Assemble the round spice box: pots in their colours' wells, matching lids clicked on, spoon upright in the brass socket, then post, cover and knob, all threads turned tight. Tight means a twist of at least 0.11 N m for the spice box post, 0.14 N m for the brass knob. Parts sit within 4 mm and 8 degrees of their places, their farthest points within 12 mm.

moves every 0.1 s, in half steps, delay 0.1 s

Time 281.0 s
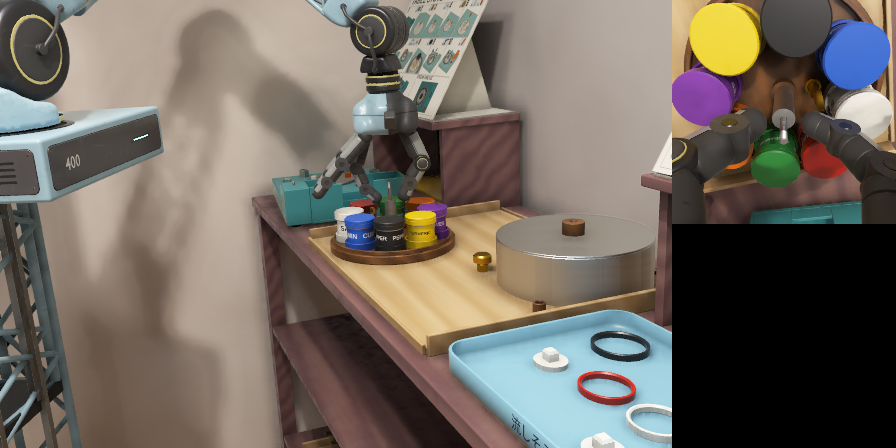C515 R517571571500600500400500497027t500474676i530625657m500524678r470624657e431430600

R500500500500408500500
R500500500500404500500
R500500500500402500500e518470460
R500498500500402500500
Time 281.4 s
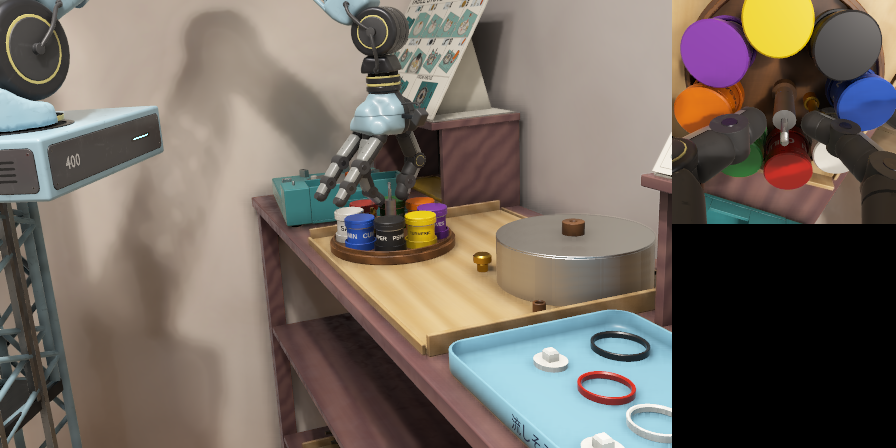C515 R517571571501600500421500439027t500474676i530625657m500524678r470625657e435423593

R500500500500404500500t500501500m500499500
R501506498500422500500m500496499r500499501
R500514500500446500500t500505499i500496503m500491497r500496504
R499514502500472500500t500500501i500500499m500499500r500501500
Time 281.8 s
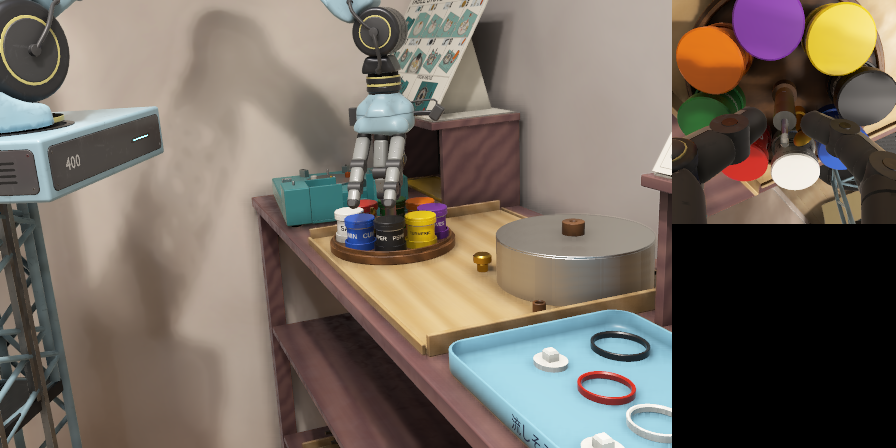C515 R517572571501600500474500403026t500474676i530625657m500523678r470625657e439418585

Rt500500501i500501499m500502501r500501499
Rt500499501
Rt500501500m500500501r500501499
Rt500505500m500495500
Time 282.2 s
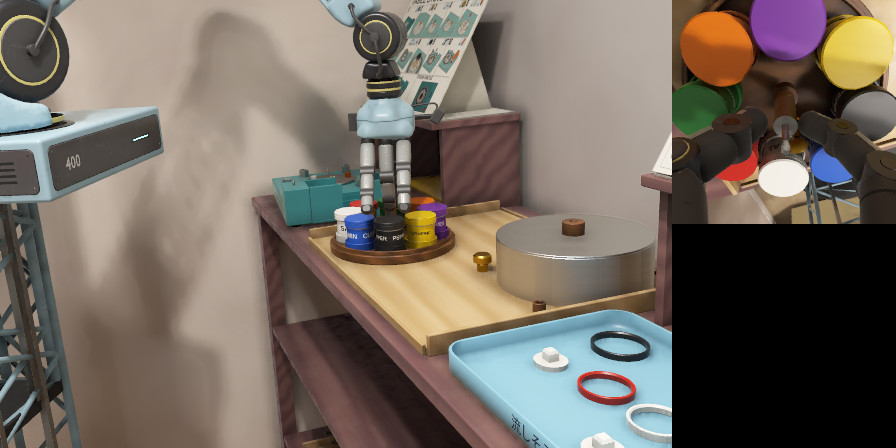C515 R517573571501600500487500401024t500475676i530625657m500522678r470623659e441418583

R499500497t500506500
Rt500506500m500494500
Rt500506500m500500499
Rt500505498i500498502m500491497r500501499
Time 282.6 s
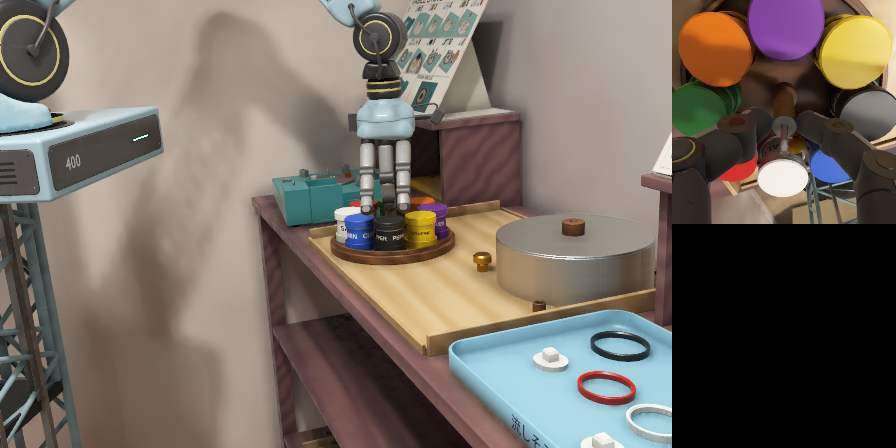C515 R517574571501600500486500401016t500479676i530625657m500519679r470623659e441418583

Rt500511495i500493506m500481492r500498502
Rt500516492m500472487r500494505
R500500500i500492506r500491507
Rt500517493i500492506m500473488r500491507
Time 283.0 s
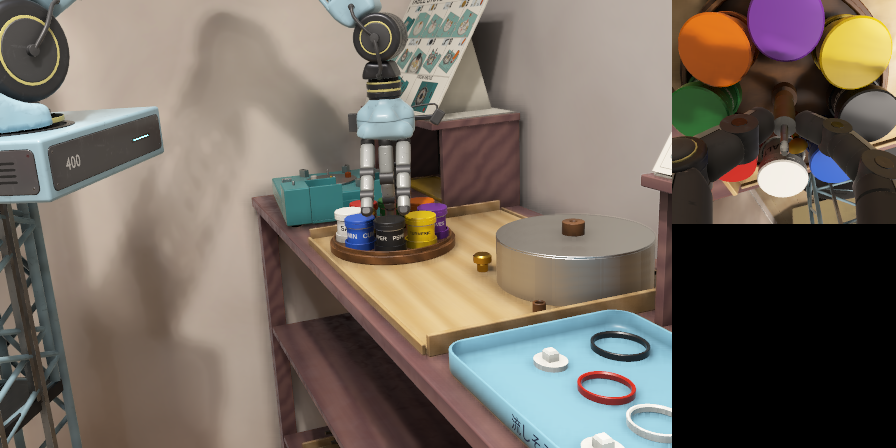C515 R517574571501600500486500401013t500481676i530619662m500517678r470618663e441418583

Ri500492506r500494505
Ri500492505r500497502
Ri500492505r500498501
R500498500500502500500i500492505r500498501
